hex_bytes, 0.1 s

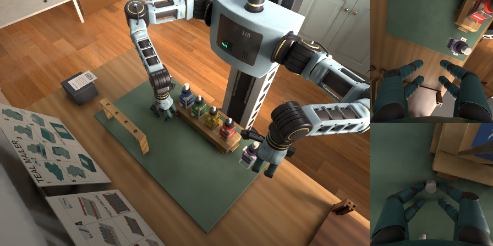R -88 832 616, 1 100 1, 87 0 -50, 27, tips 18 -21 131, 19 22 131, -19 22 131, -19 -22 131. L 236 633 288, 1 100 0, 42 0 91, 30, tips 19 24 131, 19 -23 131, -19 -23 131, -19 23 131. Base. Camera 1659, 0 83 56, 100 -1 0

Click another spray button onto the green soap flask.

800800800800800800EBD8007DB8018008248018008248018007DF800800800800800800800B93800800800800800800800800800800800800800800800
